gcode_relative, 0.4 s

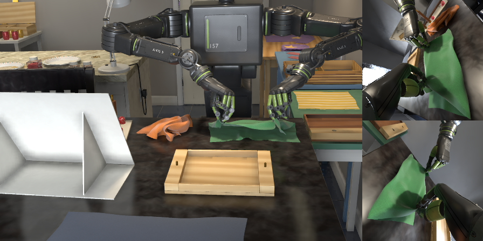R 480 4 971, 37 1 -93, 15 99 7, 0, tips 15 38 124, 24 46 124, 6 47 124, -10 42 56, -22 42 51. L 470 189 974, 37 0 -93, -43 88 -17, 0, tips 18 -57 118, 24 -66 125, 4 -33 117, -10 -43 56, -22 -42 51. Base. Camera 1840 70 1482, -93 -14 -35, -13 99 -4

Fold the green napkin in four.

T1 G91 G1 X2.5 Y-0.4 Z-22.8 A-0.8 B3.8 C1.8 S0.0
T2 G91 G1 X-1.3 Y-0.8 Z-22.9 A0.7 B3.6 C-1.8 S0.0
